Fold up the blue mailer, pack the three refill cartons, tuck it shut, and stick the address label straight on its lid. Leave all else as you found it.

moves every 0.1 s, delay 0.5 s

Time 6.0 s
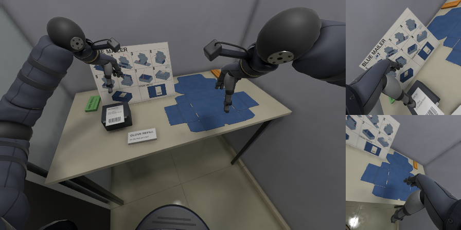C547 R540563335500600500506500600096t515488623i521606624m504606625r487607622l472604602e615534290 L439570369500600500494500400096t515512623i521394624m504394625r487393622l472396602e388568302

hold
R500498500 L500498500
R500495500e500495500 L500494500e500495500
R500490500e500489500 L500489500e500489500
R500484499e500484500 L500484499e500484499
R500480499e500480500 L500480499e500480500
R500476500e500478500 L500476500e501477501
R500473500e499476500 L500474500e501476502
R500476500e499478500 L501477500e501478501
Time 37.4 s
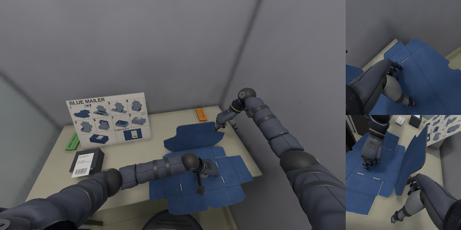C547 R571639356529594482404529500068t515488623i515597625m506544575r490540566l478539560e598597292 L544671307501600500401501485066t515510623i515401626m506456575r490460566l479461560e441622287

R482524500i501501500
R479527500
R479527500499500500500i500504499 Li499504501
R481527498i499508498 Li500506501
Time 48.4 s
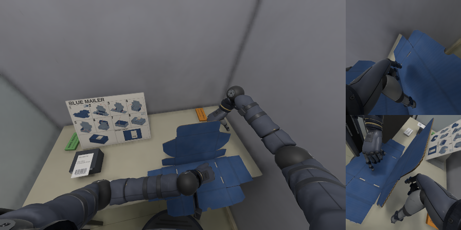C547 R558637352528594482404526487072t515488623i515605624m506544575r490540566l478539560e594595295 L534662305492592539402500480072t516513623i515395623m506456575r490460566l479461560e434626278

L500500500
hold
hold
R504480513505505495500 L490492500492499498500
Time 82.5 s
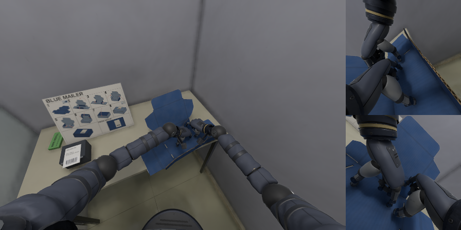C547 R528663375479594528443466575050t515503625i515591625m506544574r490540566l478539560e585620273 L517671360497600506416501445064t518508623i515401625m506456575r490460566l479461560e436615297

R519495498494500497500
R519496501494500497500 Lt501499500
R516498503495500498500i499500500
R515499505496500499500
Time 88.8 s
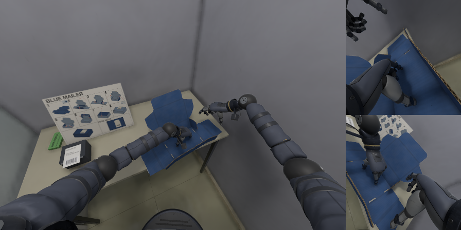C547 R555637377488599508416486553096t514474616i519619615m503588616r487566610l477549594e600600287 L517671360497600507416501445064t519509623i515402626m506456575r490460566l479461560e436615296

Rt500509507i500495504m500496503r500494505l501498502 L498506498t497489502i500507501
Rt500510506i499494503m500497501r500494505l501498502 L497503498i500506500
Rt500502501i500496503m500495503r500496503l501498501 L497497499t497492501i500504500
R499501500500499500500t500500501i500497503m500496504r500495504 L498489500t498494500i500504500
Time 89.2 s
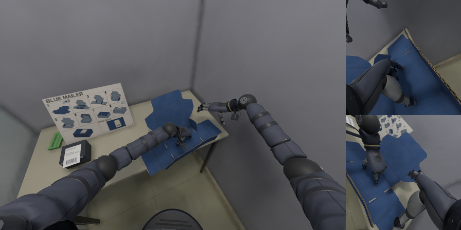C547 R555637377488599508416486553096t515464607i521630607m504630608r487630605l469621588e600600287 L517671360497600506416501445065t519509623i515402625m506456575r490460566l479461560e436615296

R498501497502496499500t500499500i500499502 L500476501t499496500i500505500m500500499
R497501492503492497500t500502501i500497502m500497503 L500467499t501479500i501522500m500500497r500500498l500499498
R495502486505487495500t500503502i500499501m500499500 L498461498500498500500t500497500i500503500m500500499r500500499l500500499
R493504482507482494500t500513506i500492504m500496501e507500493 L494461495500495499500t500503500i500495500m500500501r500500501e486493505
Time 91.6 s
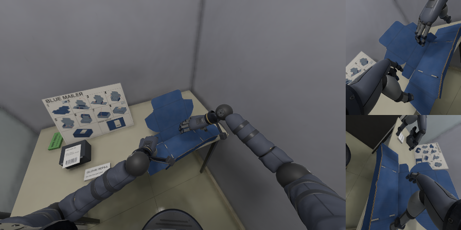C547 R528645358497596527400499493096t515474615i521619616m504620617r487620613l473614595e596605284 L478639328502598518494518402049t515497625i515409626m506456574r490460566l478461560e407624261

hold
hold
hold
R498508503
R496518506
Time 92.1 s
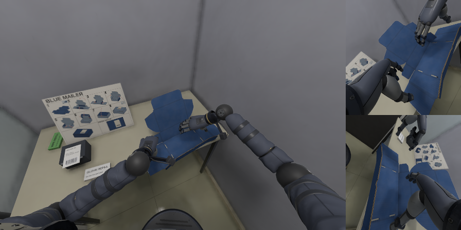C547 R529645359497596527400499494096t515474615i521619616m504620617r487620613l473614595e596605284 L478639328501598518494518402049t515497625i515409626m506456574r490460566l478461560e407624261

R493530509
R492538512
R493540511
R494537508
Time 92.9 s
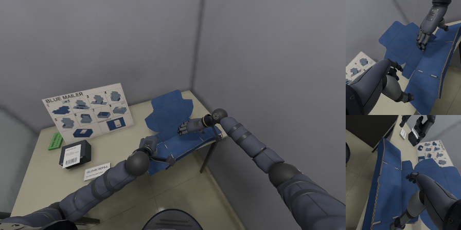C547 R526656362497596527400499494096t515474615i521619616m504620617r487620613l472615594e590608286 L478639328501598518494518402049t515497625i515409626m506456574r490460566l478461560e407624261

R500508500
R500505500
hold
R500503500
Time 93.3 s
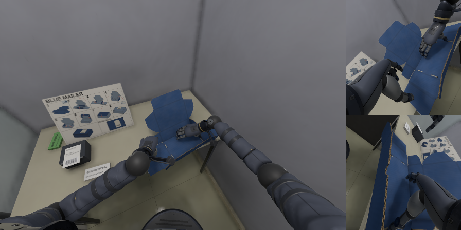C547 R525670364497596527400499493096t515474615i521619616m504620617r487620613l472615594e583611286 L478639328501598518494518402049t515497625i515409626m506456574r490460566l478461560e407624261

hold
Rt501501500
L500501500500499500500
R500504500i501499500 L501502500500496500500
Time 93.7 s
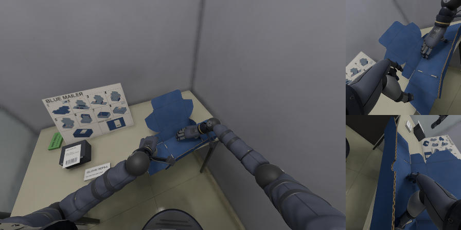C547 R525674365497596528400499494096t515474615i521620616m504620617r487620613l472615594e582612286 L478639328501598518494518402049t515497625i515409626m506456574r490460566l478461560e407624261

R500505500 L503503499501491499500
L505504497503484498500e521511494
L507506496504479497500
L507508498504477497500
Rt501500501i501498502 L505508501503477497500
L499509508503481498500
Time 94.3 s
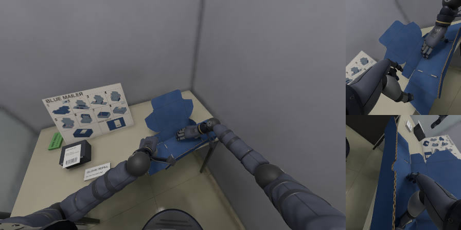C547 R525674365497596528400499493096t515474615i521620615m504620617r487620613l472615594e582612287 L478640328501598518497518402049t515497625i515409626m506456574r490460566l478461560e408625261

L493510516502487499500
Rt502501500 L490509518
Ri501498501 L491506515
L495503509500500500500
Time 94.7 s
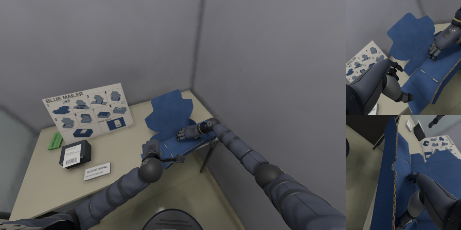C547 R525674365497596528400499494096t515474615i521620615m504620617r487620613l472615594e582612287 L480642326499597523526523406049t515497625i515409626m506456574r490460566l478461560e420630257

Le497499504
Ri501497501 L500500501
hold
hold
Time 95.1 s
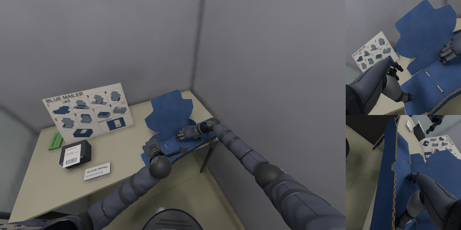C547 R525674365497596528400499494096t515474615i521620616m504620617r487620613l472615594e582612287 L478646332496597525545524414049t515497625i515409626m506456574r490460566l478461560e426632257

hold
Ri501497502
L500501502
Ri501496502
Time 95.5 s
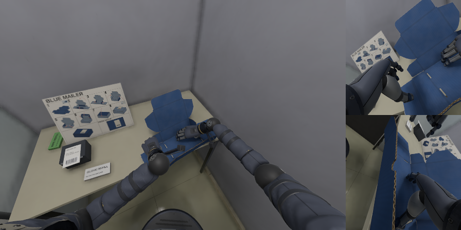C547 R525674365497596528400499493096t515474615i521620615m504620617r487620613l472615594e582612287 L477646334496597526545524414049t515497625i515409626m506456574r490460566l478461560e425631258

Rt501500501 L500500501
Ri501496502
hold
R501505499 L499504504
Rt500501500 L497510510501499500500
L495517517
L493524523502499501500
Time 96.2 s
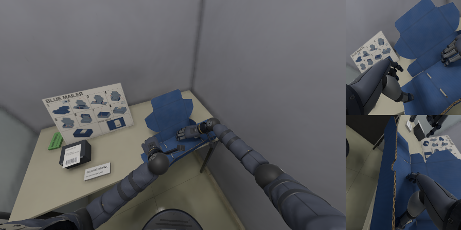C547 R525674365497596528400499493096t515474615i521620615m504620617r487620613l472615594e582612287 L477646334496597525545524414049t515497625i515409626m506456574r490460566l478461560e425631258

Rt501501500 L491525527
L489522527501499501500
L488518525
L487514524e493496511
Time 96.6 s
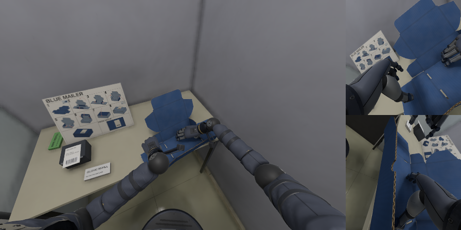C547 R525673365497596528400499494096t515473615i521619616m504620617r487620613l472616594e582612287 L476648336496596526545525414049t515497625i515409626m506456574r490460566l478461560e425631258

L490513518499500499500
Rt502501501 L496515509497500498500
L503512499496500498500
L507505489495500498500
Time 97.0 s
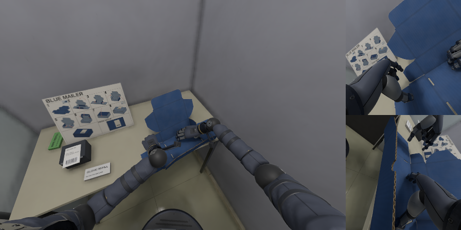C547 R525674365497596528400498494096t515474615i521620615m504620617r487620613l472616594e582612287 L473658346494596528546527415049t515497625i515409626m506456574r490460566l478461560e424631261

L510498484495500499500
L513493483495501499500
Ri501496503 L516491485494501499500i500502500
L519491488494501499500i500503500
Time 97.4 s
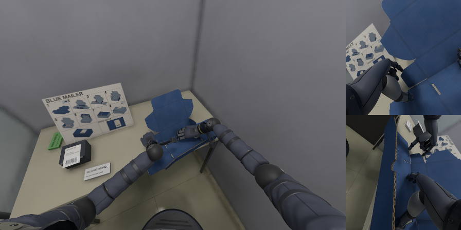C547 R525673365497596528400498494096t515474615i521620615m504620617r487620613l472616594e582612287 L469665354496597526547525415049t515497625i515409626m506456574r490460566l478461560e423629265

L521490492494502499500e513500508
Ri501496502 L522489496494502499500
Ri501496501 L522490500494501499500
L523492504494501498500i501502500
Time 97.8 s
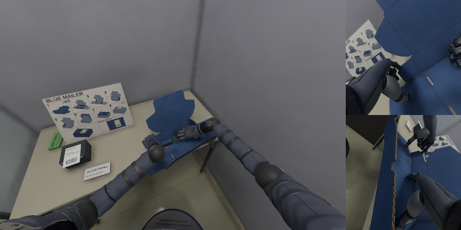C547 R525673365497596528400499494096t515474615i521620615m504620617r487620613l472616594e582612287 L473664348498598519547518413051t515497625i515407625m506456574r490460566l478461560e425630263

Rl499502498 L523493509
L522497512499500501500
Rt502502500l499501499 L520500516501500503500i502501500
L518503518504501504500
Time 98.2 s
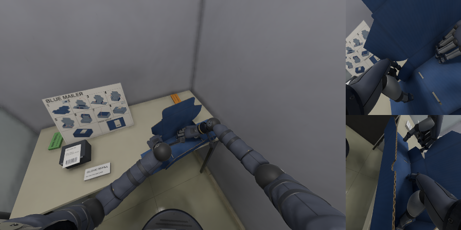C547 R525673365497596528400498493096t515474615i521619616m504620617r487620613l472616594e582612287 L481660343500599511545510411050t515497625i514408625m506456574r490460566l478461560e431631266

L514506520506501504500i502499501
L509509521506500504500
Rt502500500 L505510519506500504500
L502508515505500503500i501498500
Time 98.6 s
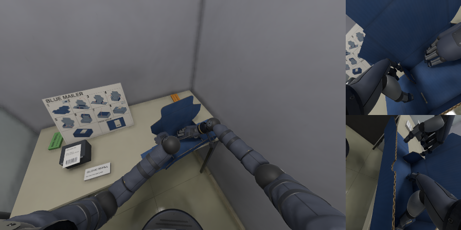C547 R525673365497596528400498494096t515474615i521619616m504620617r487620613l472616594e582612287 L491657346500600505545504411049t515497625i514410625m506456574r490460566l478461560e441630271

L501506509503500501500
Rt502500500 L501503504i500498499
hold
hold
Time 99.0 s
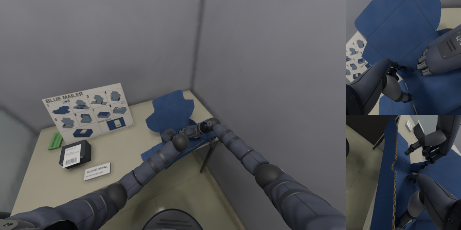C547 R525674365497596528400499494096t515475615i521620615m504620617r487620613l472615594e582612287 L497659354494599512544513411049t515497625i516410626m506456574r490460566l478461560e448628276

Ri501495503 Li499498500
Rt502500501
hold
hold
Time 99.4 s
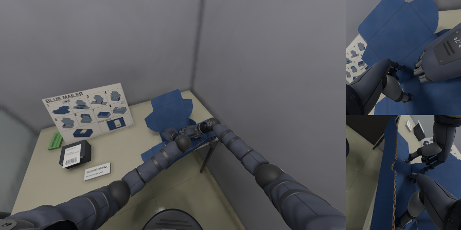C547 R525674365497596528400499493096t515475615i521620615m504620617r487620613l472615594e582612287 L498662358492598517544519412049t515497625i516409626m506456574r490460566l478461560e449627278

Rt502500500 L498497497498500499500e496500501
L497494492496500498500i499500500e494501500
L496492488494500497500
L494491485493500496500
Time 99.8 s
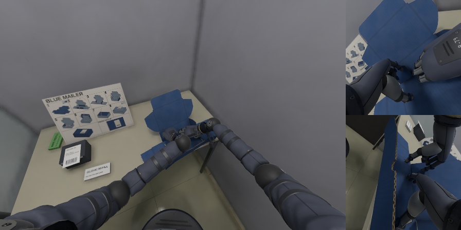C547 R525673365497596528400498493096t515474615i521619616m504620617r487620613l472615594e582612287 L498662358492598517544519412050t515497625i515408625m506456574r490460566l478461560e449627278

Ri501496501 L492492485493500496500
L491495487494500496500
Ri501497501 L491497489496500497500i501500500
L490499490498500498500
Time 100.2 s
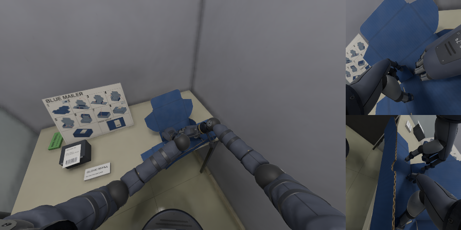C547 R525673365496596528400498493096t515474615i521619616m504620617r487620613l472615594e582612287 L497660356493599514544516412050t515497625i515408625m506456574r490460566l478461560e448627278

L489500491498500498500i501501500
L489500493
Rt501501500 L488500494500500499500
L487499495502500500500
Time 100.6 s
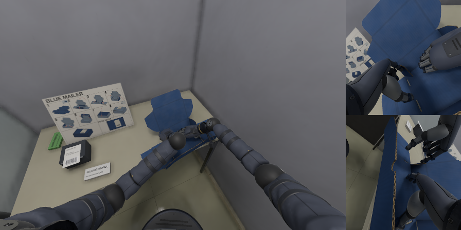C547 R525673365497596528400498493096t515474615i521619616m504620617r487620613l472615594e582612287 L494657350499600505545505411050t515497625i514408625m506456574r490460566l478461560e445628275

L487498495504500502500
Ri502497502 L491495494506501502500
L503487490509504502500
L516480486512506503500e496501495
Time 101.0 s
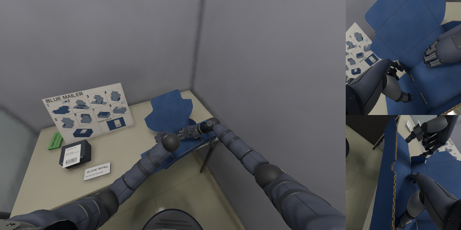C547 R525673365497596528400498493096t515474615i521619615m504620617r487620613l472616594e582612287 L490656345502600502545501411049t515497625i515409625m506456574r490460566l478461560e440630271

L523479480513506504500e500501495
Ri501497502 L522483474512506505500
L517491467511506507500
L511499464509506509500
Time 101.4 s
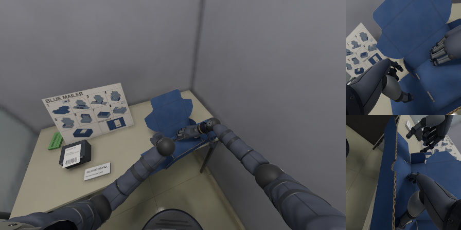C547 R525673365497596528400498493096t515474615i521619615m504620617r487620613l472616594e582612287 L485655343501600508544507411049t515497625i515409625m506456574r490460566l478461560e434631267

Rt502500501 L506511473506504507500
L503521485503501504500e495501491
Rl500501499 L501528494502500502500e494501494
L499530500502500501500e494501494
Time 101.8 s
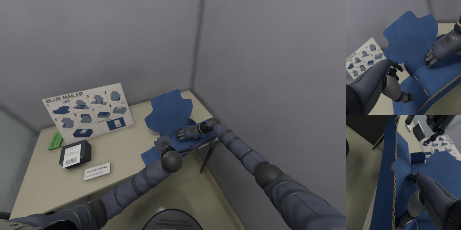C547 R525674365497596528400498494096t515474615i521620616m504620617r487620613l472616594e582612287 L492646335497596527535526410049t515497625i515409625m506456574r490460566l478461560e434632264

Rt501501500 L495527504502500500500e492500496
L490520507502501500500
L486511513503502501500
Rt502501500 L485503518505503501500
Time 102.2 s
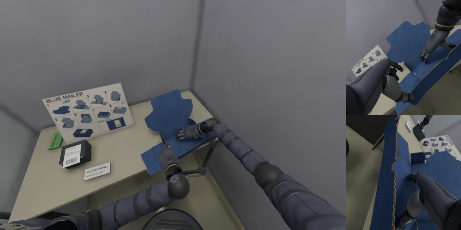C547 R525673365497596528400498494096t515474615i521619616m504620617r487620613l472616594e582612287 L495650323489592537527538412049t515497625i515409625m506456574r490460566l478461560e432633258

Ri501497501 L488496521506506501500
L492494523506509500500t500500499
L498493525506511497500
Ri502497501 L503492525504512495500e480489517
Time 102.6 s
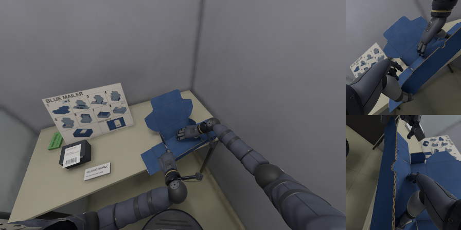C547 R525673365497596528400498494096t515474615i521619616m504620617r487620613l472615594e582612287 L493661324488591540526542413049t515497625i515409625m506456574r490460566l478461560e428632256

L507493524500512493500t500497500
Rt501500500 L511495524497511491500
L514497522492507490500t501496501
L516500520488503490500t501496501
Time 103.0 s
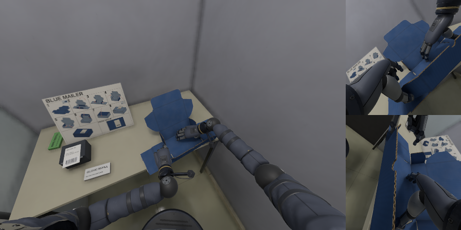C547 R525673365497596528400498494096t515474615i521619616m504620617r487620613l472615594e582612287 L488660333491587549518549415051t515499625i515409625m506456574r490460566l478461560e421630260

L519502516485498490500
Ri502497502 L520505512483493491500e525501518
L518506507482488493500
Ri503497502 L516507502482484495500
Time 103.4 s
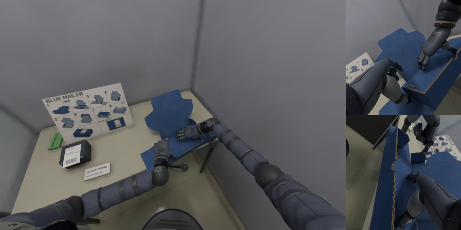C547 R525674365497596528400499494096t515474615i521619615m504620617r487620613l472615594e582612287 L492657343509586550508549413052t514499624i515409625m506456574r490460566l478461560e414626267

L515508495484482496500t502499500
L512507492487483496500
L507504494492489497500t502501500
Ri502497502 L503502498497495499500
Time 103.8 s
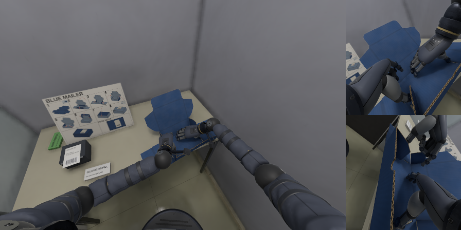C547 R525674365497596528400499494096t515474615i521619615m504620617r487620613l472615594e582612287 L500659350521593531516528405049t514497624i515409625m506456574r490460566l478461560e421625274

L501501499499498500500t501502500
Rt501500501 Lt501502500
Lt501503500
Lt500503499
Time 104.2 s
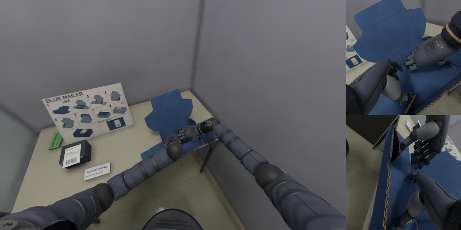C547 R525673365497596528400498494096t515474615i521620615m504620617r487620613l472615594e582612287 L506662348523596513540503408047t515495625i515409625m506456574r490460566l478461560e437628276

hold
Rt500501500 Lt500503499
hold
Lt499502500
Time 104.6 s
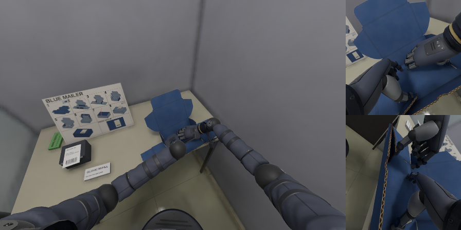C547 R525673365497596528400498494096t515474615i521619616m504620617r487620613l472615594e582612287 L507662347523597512545500411048t516495625i515409625m506456574r490460566l478461560e439628275

Rt501500500
Ri501498501
hold
hold
hold
